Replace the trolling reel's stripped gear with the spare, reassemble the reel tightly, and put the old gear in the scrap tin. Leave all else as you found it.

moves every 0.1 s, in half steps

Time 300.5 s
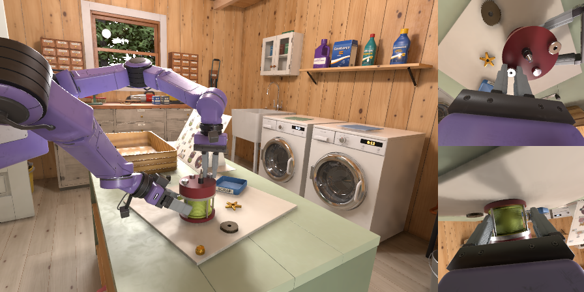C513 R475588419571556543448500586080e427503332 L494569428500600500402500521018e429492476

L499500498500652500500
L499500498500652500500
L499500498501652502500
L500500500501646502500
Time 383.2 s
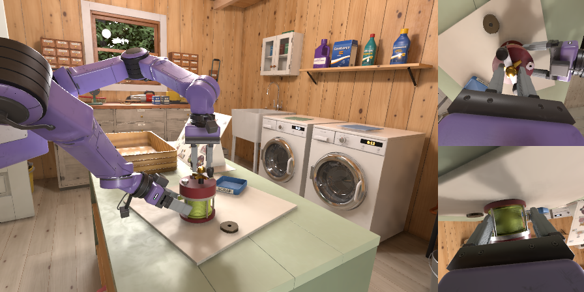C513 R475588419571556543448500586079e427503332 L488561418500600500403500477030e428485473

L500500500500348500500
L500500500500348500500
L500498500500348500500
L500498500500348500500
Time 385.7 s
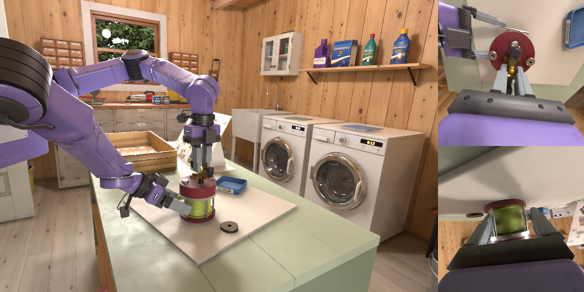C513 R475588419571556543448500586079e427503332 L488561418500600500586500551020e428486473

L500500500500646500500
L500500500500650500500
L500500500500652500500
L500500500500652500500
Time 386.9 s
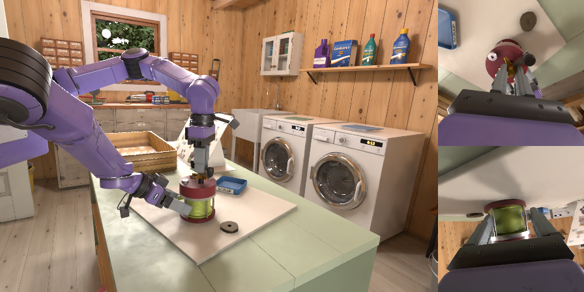C513 R475588419571556543448500586079e427503332 L488561418500600500461500408020e428485472

L500500500500652500500
L500500500500654500500
L500500500498654501500
L500498500498654501500
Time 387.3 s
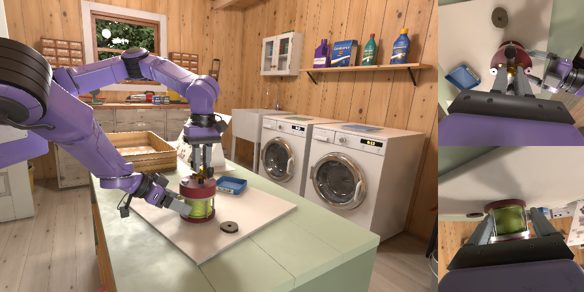C513 R475588419571556543448500586079e427503332 L488561418500600500409500458020e428484472

L500498500498654501500
L500500500500654500500
L499500498500654500500
L499500498500654500500
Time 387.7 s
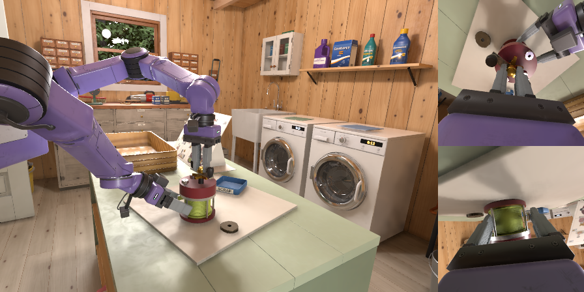C513 R475588419571556542449500586079e427503332 L488561418500600500413500549021e428484473

L499500498500654500500
L500500500500654500500
L500500500500646500500
L500500500500606500500
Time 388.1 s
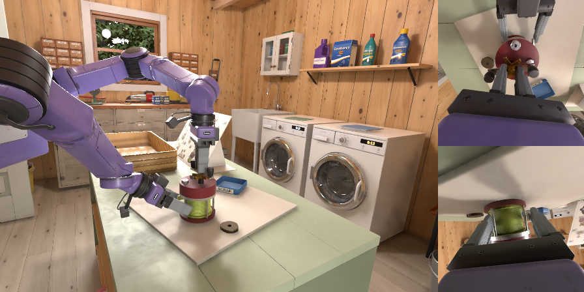C513 R475588419571556542449500586079e427503332 L488561418500600500479500598021e428484472

hold
hold
hold
hold
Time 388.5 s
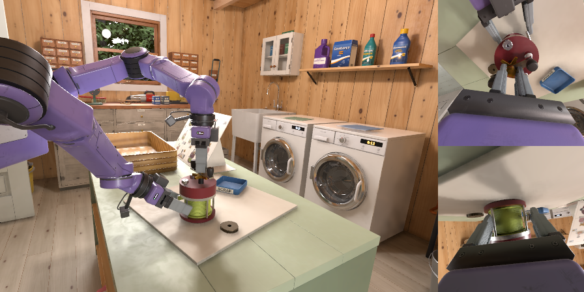C513 R475588419571556542449500586079e427503332 L488561418500600500505500600021e428484472

hold
R502500499500500500515 L500500500500502500510
L500500500500502500509
hold
hold
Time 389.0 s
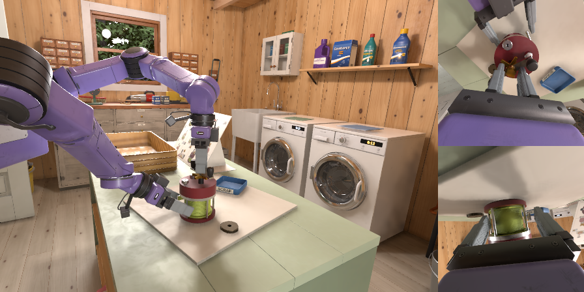C513 R475588419571556542449500586094e427503332 L488561418500600500506500600030e428484472

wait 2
R483488492 L500472500
R469476483 L502444499500498500500
R455464476 L507408495500494500500
R449460472 L514400487500488500500
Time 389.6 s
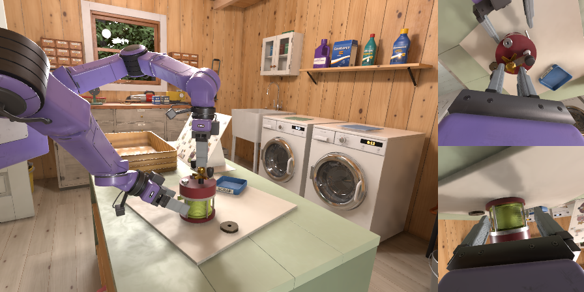C513 R472586417571556542449500586094e427499331 L488556418500600500505500600030e427481472

R444460472 L537448471500474500500
R443458470 L561516454501460502527
R438456468 L579574441501450502500
R432452464 L586600436500446500500
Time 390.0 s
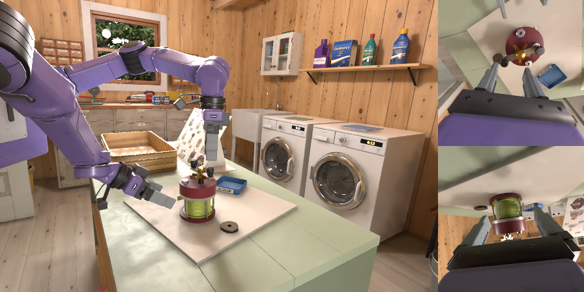C513 R462579412571556543448500586094e426491327 L496551412499600500487500599057e431482463

R431454463500500500500e487450471 L578614439499448498500
R435458467 L566622447501454497500
R455470478 L546632465501468497500
L526640480501482497500
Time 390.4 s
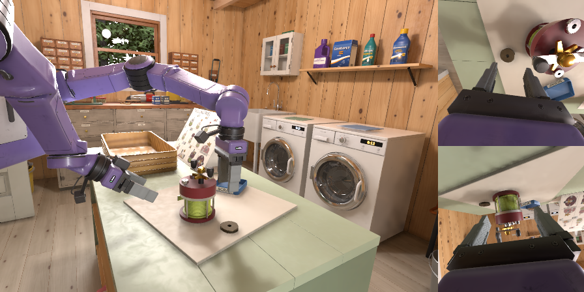C513 R452572407571556543448500586094e424483323 L507569403499600500462499592057e439495448

L512630493
L504610498
L501570502
L498536501499500498500
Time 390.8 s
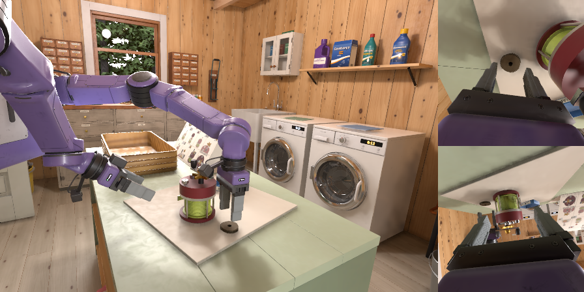C513 R451571406571556543448500586094e424483323 L509586402499600501458499591057e441506444

L500512500
hold
hold
hold
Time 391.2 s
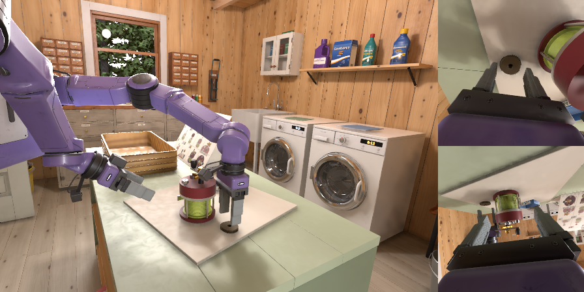C513 R451571406571556543448500586094e424483323 L509589402500600500458500591057e441507444

L500518500
L500536500
L500544500
L502540499
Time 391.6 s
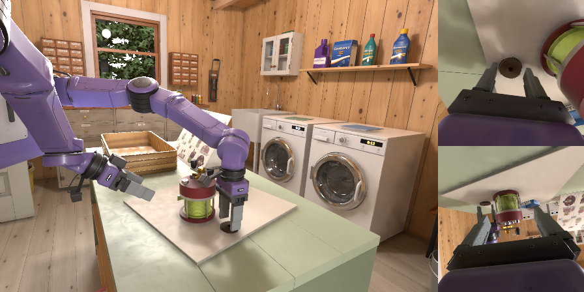C513 R451571406571556543448500586094e424483323 L509594402500600500459500591057e441510443

L500526500
hold
hold
hold
hold
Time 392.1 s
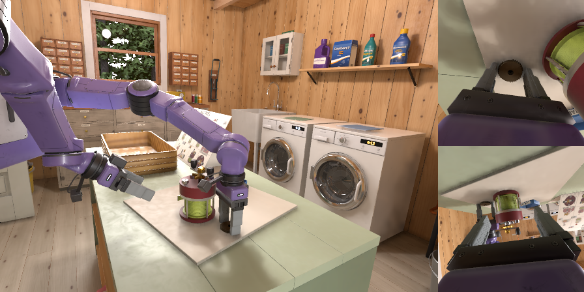C513 R451571406571556543448500586094e424483323 L509596402500600500458500591057e441512442

L500500500500500500460
L500500500500500500460
L500500500500500500460
L499500498500500500490
L499500498500500500490
L499500498500500500490
hold
L500500500
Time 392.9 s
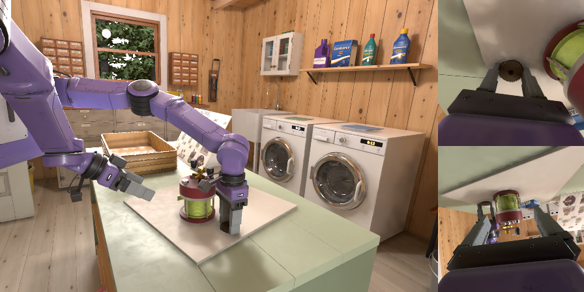C513 R451571406571556543448500586094e424483323 L509597402500600500459500591048e441512442

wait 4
L500472500
L501442502
L501402508500498500500
L501384522500494500500
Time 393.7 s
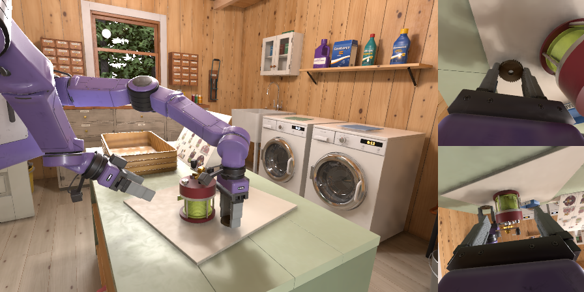C513 R451571406571556543448500586094e424483323 L509590403500600500458500591048e441507444

L502408558500482500500
L505450601500470500500
R500500500 L507490635500460500500
L509512649498456501500
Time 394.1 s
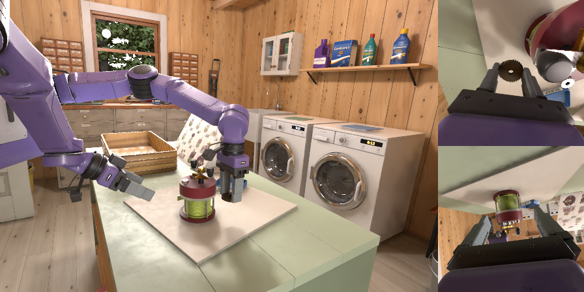C513 R451571406571556543448500586094e424483323 L510579415500600500447500585048e439500454

L508518654500454500500e480498574
L508520652500454500500e480506568
L509520651500454500500e480510559
L508520652500454500500
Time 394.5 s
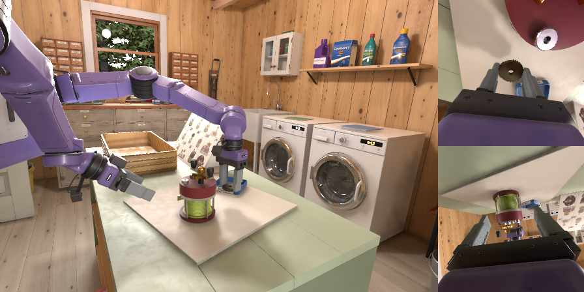C513 R451571406571556543448500586094e424483323 L511582439500600500427500568048e435501466

L508522654500456500500
L508520647500456500500
L506518628502462499500
L506514604502468499500
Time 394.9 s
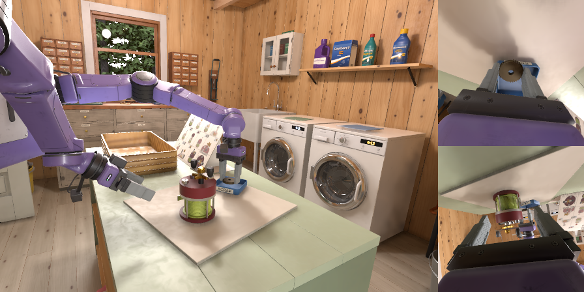C513 R451571406571556543448500586094e424483323 L512585461500600499414500551048e433504473

L503508566
hold
hold
hold
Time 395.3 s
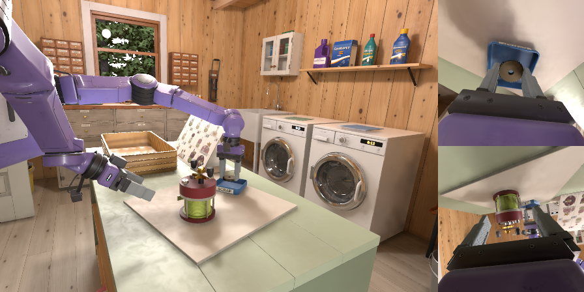C513 R451571406571556543448500586094e424483323 L512587472500600500409500541048e432506474

hold
L500512500
L499526498
L499540498
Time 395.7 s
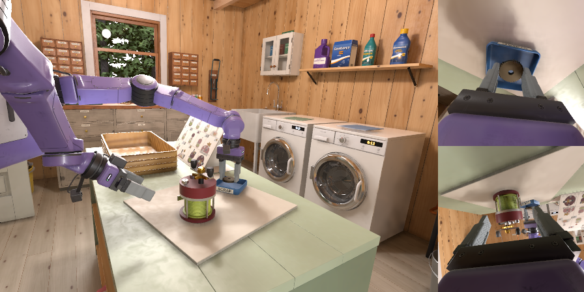C513 R451571406571556543448500586094e424483323 L512588472500600500409500541048e432507474

L501542497
L500538500
L500530500
hold
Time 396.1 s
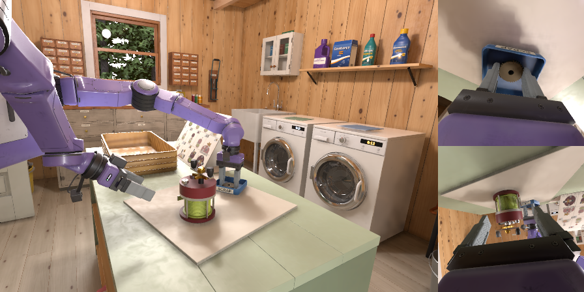C513 R451571406571556543448500586094e424483323 L512595472500600500409500541048e433511472

L500508500
hold
hold
L500502500500500500510
L500502500500500500508
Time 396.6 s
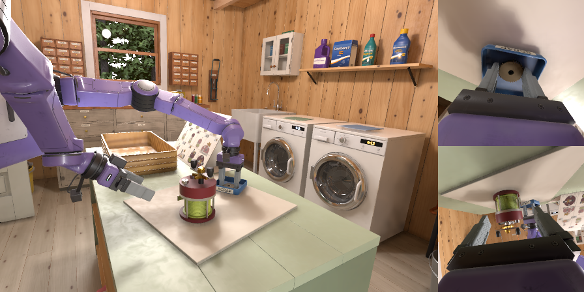C513 R451571406571556543448500586094e424483323 L512596472500600500409500541058e433512472

L500502500
hold
L499496498
L500474500
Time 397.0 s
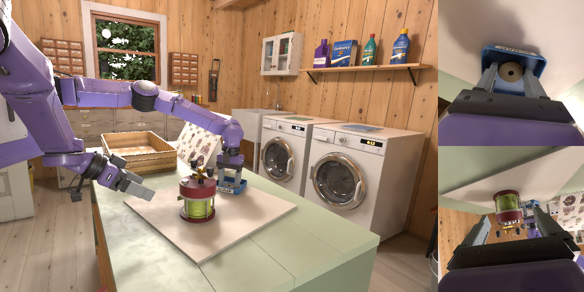C513 R451571406571556543448500586094e424483323 L512596471500600500409500541056e433512472

L500446500500500500524
L500420500
L500402500
L500388500
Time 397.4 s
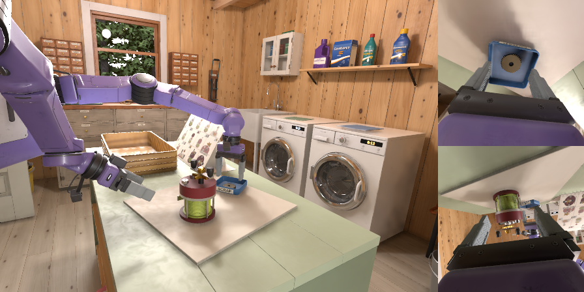C513 R451571406571556543448500586094e424483323 L512583472501600500409501541080e432506474

L500382500
L497388499
L498402501
L497434499
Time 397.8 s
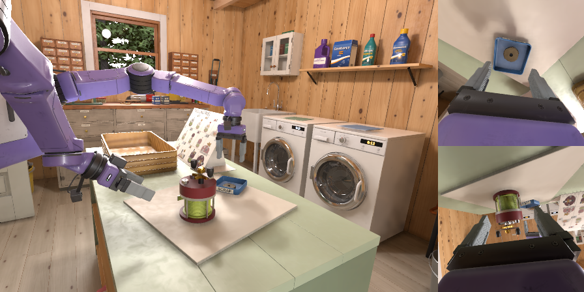C513 R451571406571556543448500586094e424483323 L512566472501600500409501541080e430497476

hold
hold
hold
hold
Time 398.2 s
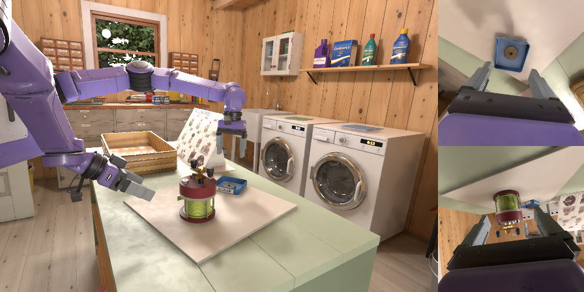C513 R451571406571556543448500586094e424483323 L512563472500600500409500541080e429495476

hold
hold
hold
hold
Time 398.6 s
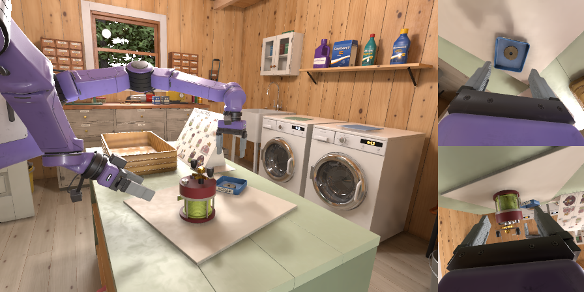C513 R451571406571556543448500586094e424483323 L512563472500600500409500541080e429495476

hold
hold
hold
hold
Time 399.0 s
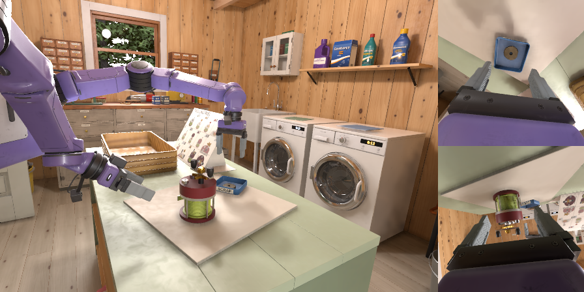C513 R451571406571556543448500586094e424483323 L512563472500600500409500541080e429495476

done
